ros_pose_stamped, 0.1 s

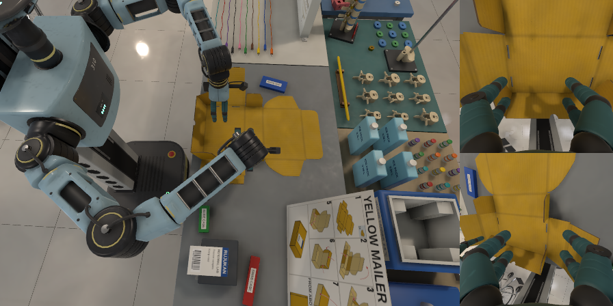R 541 -148 156, 0 41 -91, -2 -91 -41, 78, tips 19 -47 131, 19 48 131, -19 47 131, -19 -47 131. L 466 45 107, 0 0 -100, -3 -100 0, 88, tips 19 52 131, 19 -52 132, -19 -52 131, -19 52 132. Base. Camera 505 -448 825, -1 40 -92, 100 0 -1
right_pose: {position: {x: 0.5406, y: -0.1483, z: 0.1556}, orientation: {x: -0.978, y: 0.012, z: 0.002, w: 0.207}}
right_gripper: {position: 0.0785}
right_thumb: {thumb_x: 0.0188, thumb_y: -0.0467, thumb_z: 0.1313}
right_index: {index_x: 0.0186, index_y: 0.0480, index_z: 0.1313}
right_middle: {middle_x: -0.0186, middle_y: 0.0473, middle_z: 0.1311}
right_ring: {ring_x: -0.0186, ring_y: -0.0474, ring_z: 0.1311}
left_pose: {position: {x: 0.4657, y: 0.0446, z: 0.1070}, orientation: {x: 1.000, y: -0.015, z: -0.001, w: 0.001}}
left_gripper: {position: 0.0877}
left_thumb: {thumb_x: 0.0188, thumb_y: 0.0515, thumb_z: 0.1310}
left_index: {index_x: 0.0186, index_y: -0.0524, index_z: 0.1315}
left_middle: {middle_x: -0.0186, middle_y: -0.0517, middle_z: 0.1314}
left_ring: {ring_x: -0.0186, ring_y: 0.0522, ring_z: 0.1316}
base: {forward: 0.0000, left: 0.0000, turn_left: 0.000}

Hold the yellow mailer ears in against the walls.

right_pose: {position: {x: 0.5819, y: -0.1331, z: 0.1255}, orientation: {x: -0.999, y: 0.017, z: -0.002, w: 0.036}}
right_gripper: {position: 0.0598}
right_thumb: {thumb_x: 0.0188, thumb_y: -0.0358, thumb_z: 0.1313}
right_index: {index_x: 0.0186, index_y: 0.0371, index_z: 0.1313}
right_middle: {middle_x: -0.0186, middle_y: 0.0353, middle_z: 0.1311}
right_ring: {ring_x: -0.0186, ring_y: -0.0354, ring_z: 0.1311}
left_pose: {position: {x: 0.5146, y: 0.0814, z: 0.1257}, orientation: {x: 0.999, y: -0.015, z: -0.032, w: 0.000}}
left_gripper: {position: 0.0680}
left_thumb: {thumb_x: 0.0188, thumb_y: 0.0394, thumb_z: 0.1311}
left_index: {index_x: 0.0186, index_y: -0.0417, index_z: 0.1310}
left_middle: {middle_x: -0.0186, middle_y: -0.0411, middle_z: 0.1309}
left_ring: {ring_x: -0.0186, ring_y: 0.0416, ring_z: 0.1311}
base: {forward: -0.0001, left: -0.0002, turn_left: 0.000}
